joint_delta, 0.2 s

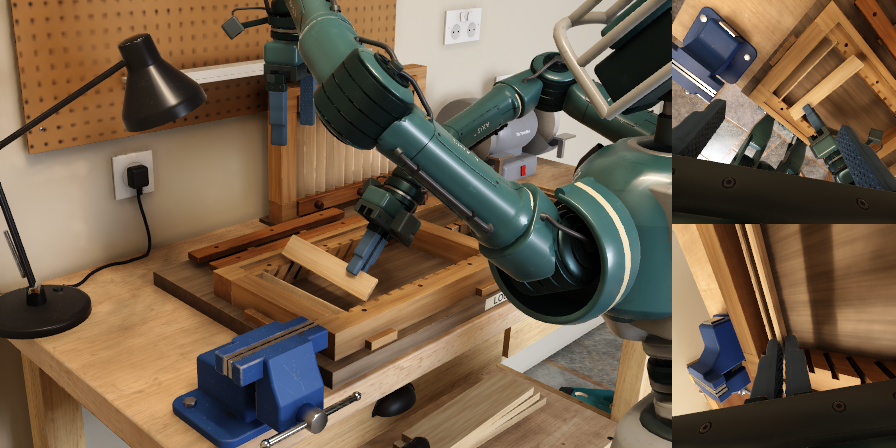R joints 112 0 -110 93 -68 30 -93, 395 207 105, 6 64 -77, 0 -77 -64, 5. L joints 152 46 -125 81 127 -109 59, 420 318 347, 0 0 -100, 50 -87 0, 110. Torso joints 352. Base. Camera -411 1038 621, 67 -65 -36, -69 -72 2

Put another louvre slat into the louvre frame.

R494488495491495495504495 B500500500
